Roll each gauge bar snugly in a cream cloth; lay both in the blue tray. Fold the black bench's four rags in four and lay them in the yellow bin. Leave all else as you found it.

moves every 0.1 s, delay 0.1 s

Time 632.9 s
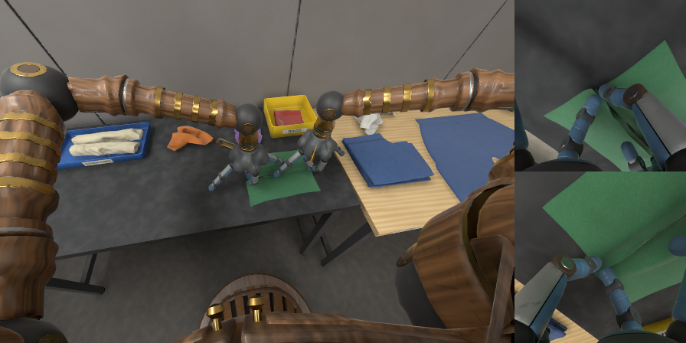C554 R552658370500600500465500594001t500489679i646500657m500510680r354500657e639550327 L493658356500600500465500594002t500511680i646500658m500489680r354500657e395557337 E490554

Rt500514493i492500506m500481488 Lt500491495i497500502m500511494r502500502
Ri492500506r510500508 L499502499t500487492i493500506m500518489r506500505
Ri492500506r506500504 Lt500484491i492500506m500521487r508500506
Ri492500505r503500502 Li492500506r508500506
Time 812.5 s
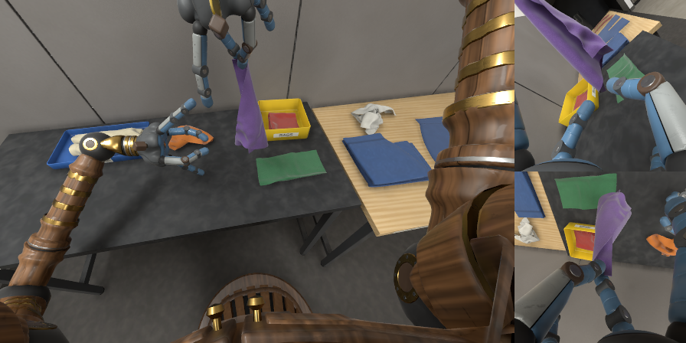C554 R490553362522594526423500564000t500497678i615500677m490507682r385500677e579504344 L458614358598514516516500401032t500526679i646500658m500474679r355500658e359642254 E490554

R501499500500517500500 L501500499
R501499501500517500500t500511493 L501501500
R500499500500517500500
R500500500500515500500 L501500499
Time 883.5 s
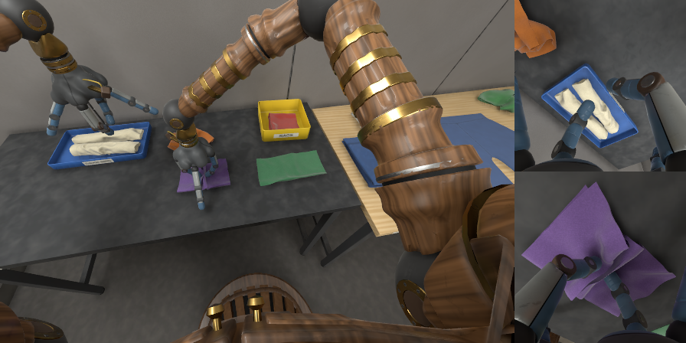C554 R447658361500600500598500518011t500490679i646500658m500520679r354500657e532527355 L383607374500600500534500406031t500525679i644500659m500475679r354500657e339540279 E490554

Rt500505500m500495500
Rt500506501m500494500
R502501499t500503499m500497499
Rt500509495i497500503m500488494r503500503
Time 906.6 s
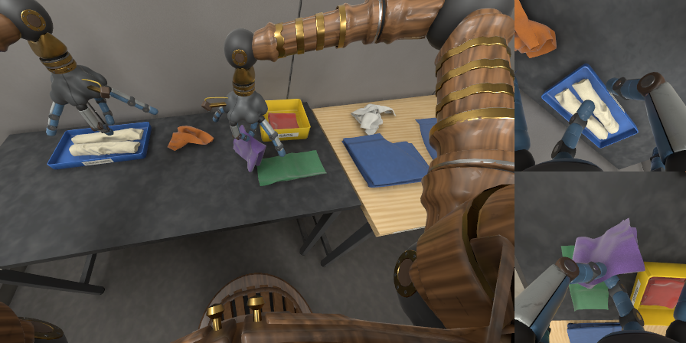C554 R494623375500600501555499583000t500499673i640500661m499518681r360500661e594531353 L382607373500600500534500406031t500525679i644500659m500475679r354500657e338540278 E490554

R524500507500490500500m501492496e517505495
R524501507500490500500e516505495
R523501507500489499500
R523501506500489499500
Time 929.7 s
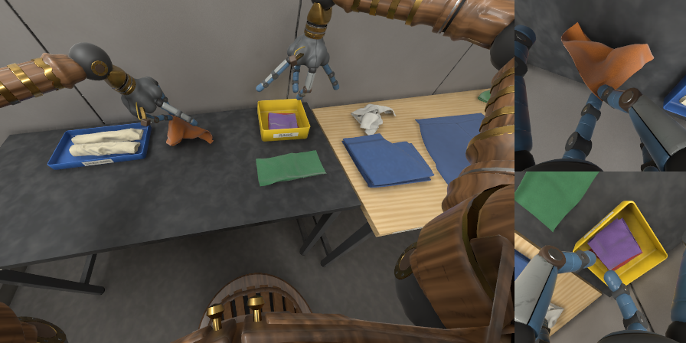C554 R537605414489599499483499599025t500478679i644500660m500522679r354500658e619536341 L418620405525588540462547420000t500508681i616500677m501493683r385500677e341553289 E490554

R500500485498500512500e518516491 L515459489492494499500
R499500484497500513500e520521490 L515459488491494499500
R499500485497500514500 L516459487491493499500
R499501484497500514500 L516461487492493498500
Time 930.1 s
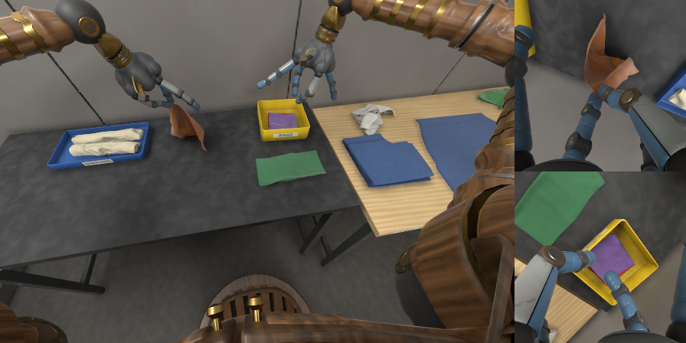C554 R536605408471596495483500599025t500478679i644500660m500522679r354500657e628542336 L424602400523592532470538412000t500508681i616500677m501493683r385500677e345540292 E490554

R499500484497501514500 L515464486492493498500
R498500484497500514500 L514467485492493498500
R496501483498500514500 L515468484493493498500e509495510
R495502481498500513500 L515468484493493498500e508500511
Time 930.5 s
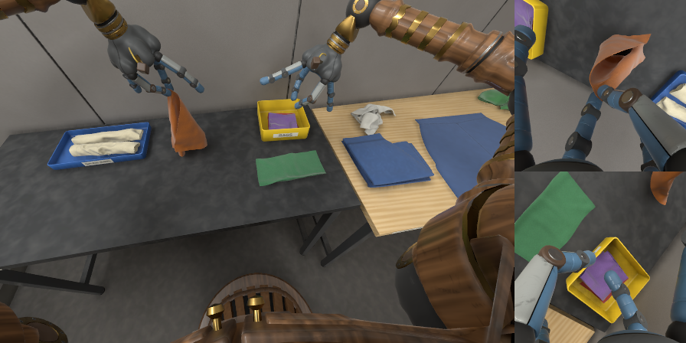C554 R534605401451587492484500599025t500478679i644500660m500522679r354500657e637554330 L430587393522595523482528406000t500508681i616500677m501493683r385500677e350529294 E490554

R494501482497500513500 L514470483493493498500
R493502481497500513500e511530488 L514472482493493498500e508494508
R493503481498500514500e510531487 L515473481494494498500e506503510
R492502482498500514500 L514475481495494498500e507498508
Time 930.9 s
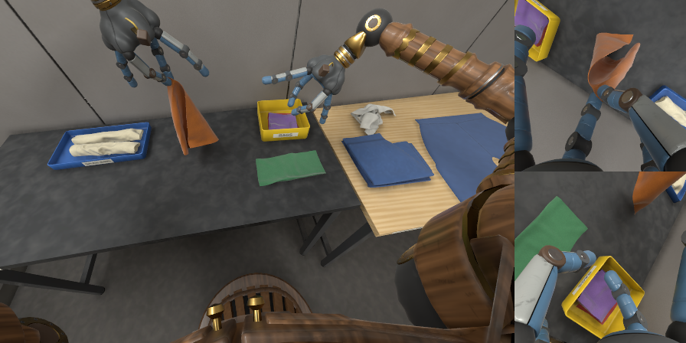C554 R531606393435576490484500599025t500478679i644500660m500522679r354500657e644567323 L437574385523596517493519402000t500508681i616500677m501493683r385500677e353527296 E490554

R492502482497499513500 L513478481495494498500
R492502483498499513500 L512481482495495499500
R491503484498500513500 L511484483495495499500e506499507
R492503485497500513500 L510486484496495498500e504509510
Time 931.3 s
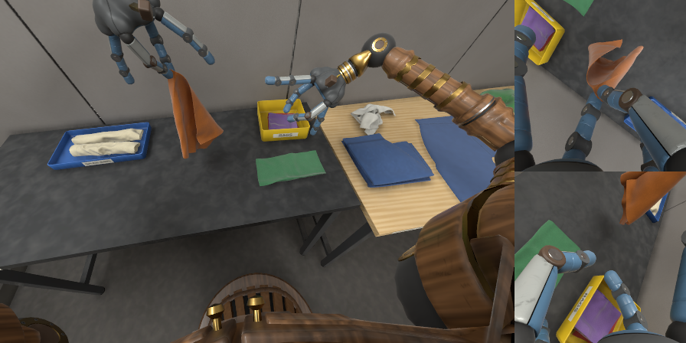C554 R527607386421560487484499599025t500478679i644500660m500522679r354500657e647582316 L443565377523597512502512401000t500508681i616500677m501493683r385500677e355523297 E490554

R491503486498500512500 L509487485497496498500e503505507
R491503487498500512500 L508489486497497499500
R491503487498499512500 L508490486497497499500
R491504488498500511500 L508491486497497499500
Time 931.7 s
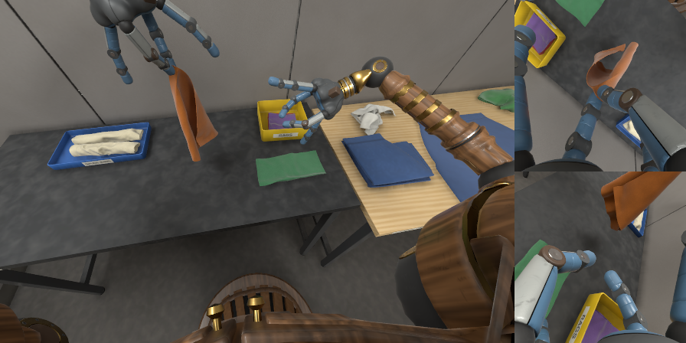C554 R522608379411542485484499599025t500478679i644500660m500522679r354500657e647602308 L448559371524597508509506401000t500508680i616500677m501493683r385500677e356522298 E490554

R491504489498500511500 L506491488497497499500
R491504489498500510500 L506493488497497499500
R491503490498500509500e492525492 L505494489498498499500
R491503491499500509500e491523493 L504495489498498499500
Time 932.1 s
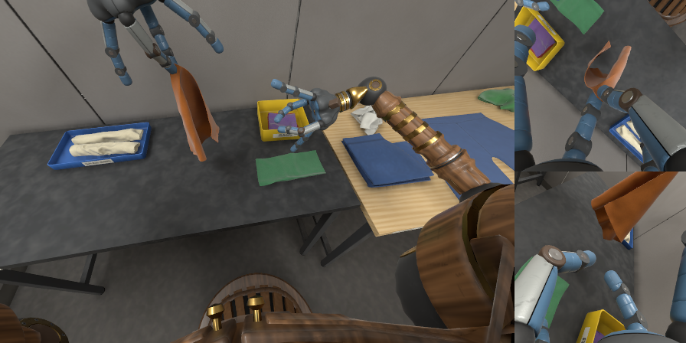C554 R519609376406529485484500599025t500478679i644500660m500522679r354500657e644612304 L451556366525597506513503401000t500508680i616500677m501493683r385500677e357520298 E490554

R492503492499500508500 L503496490498498499500e502501503
R493501493499500507500 L503497492498498500500e501506506
R496500495499500504500 L502498495e501506506
hold
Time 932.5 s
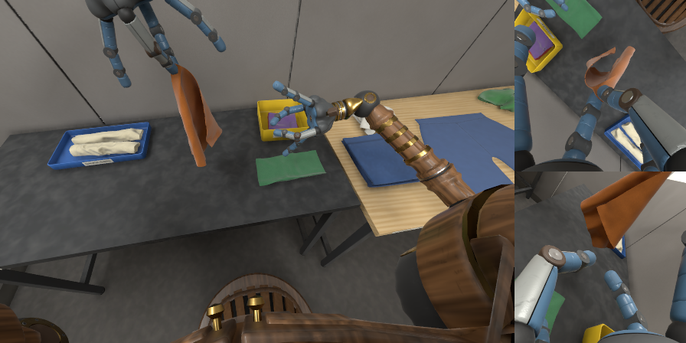C554 R516610373403518484484499599025t500478679i644500660m500522679r354500657e641622300 L452555363525597504516500401000t500508680i616500677m501493683r385500677e357520298 E490554

hold
hold
hold
hold
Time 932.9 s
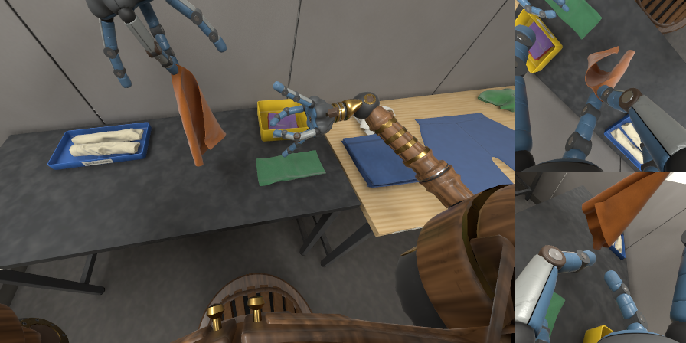C554 R516610373403518484484500599025t500478679i644500660m500522679r354500657e641623299 L453555363525597504516500401000t500508680i616500677m501493683r385500677e357521299 E490554

R499500499
R498500499 L498500498
R498500498
hold
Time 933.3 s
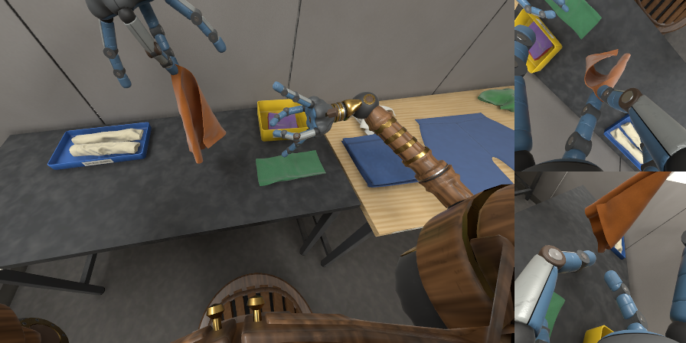C554 R515610373403518484484500599025t500478679i644500660m500522679r354500657e640623299 L452555363525597504516500401000t500508680i616500677m501493683r385500677e357521298 E490554

hold
R500499499
hold
hold
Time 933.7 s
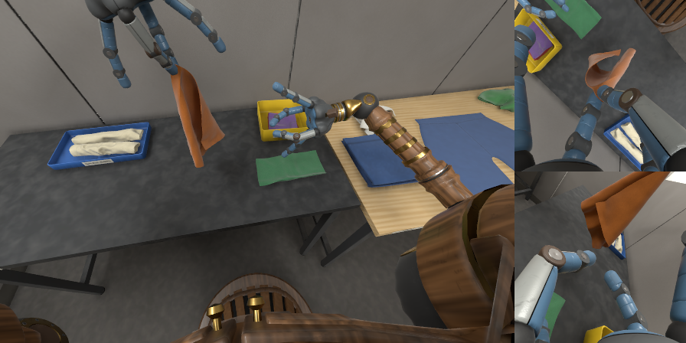C554 R515610373403518484484500599025t500478679i644500660m500522679r354500657e640623299 L452555363525597504516500401000t500508680i616500677m501493683r385500677e357521298 E490554

hold
hold
hold
hold
